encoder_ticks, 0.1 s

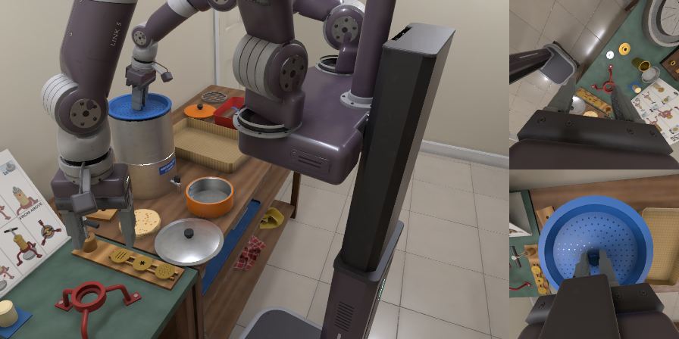R joints -16 67 14 46 0 40 0, 638 -23 1065, 23 6 -97, 27 -96 0, 21. L joints 72 13 35 105 0 27 -125, 166 507 1149, 0 0 -100, 80 60 1, 66. Torso joints 938. Base. Camera -257 784 1579, 42 -73 -54, -85 -52 3
1867,2806,2205,2573,2046,2499,2050,21,2865,2190,2448,3239,2052,2358,620,66,938,0,0,2048

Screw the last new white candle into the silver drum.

1867,2815,2205,2568,2046,2494,2049,16,2865,2190,2448,3239,2052,2358,620,66,938,0,0,2048
